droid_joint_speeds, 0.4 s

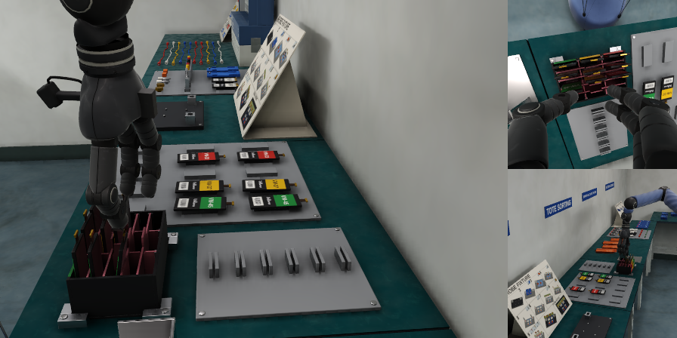R joints 137 72 -131 132 -76 15 81, 537 -404 131, 3 16 -99, 41 90 16, 48, tips 0 -36 177, 15 35 178, -15 34 178. Torso joints 592. Camera 536 -1006 416, 25 89 -39, 96 -27 0

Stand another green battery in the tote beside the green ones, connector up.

[0.00, 0.02, 0.00, 0.03, -0.01, -0.01, 0.01, 0.68, 0.000, 0.000, 0.000, 0.000, 0.000, 0.000, 0.000, 0.000, 0.000, 0.000]
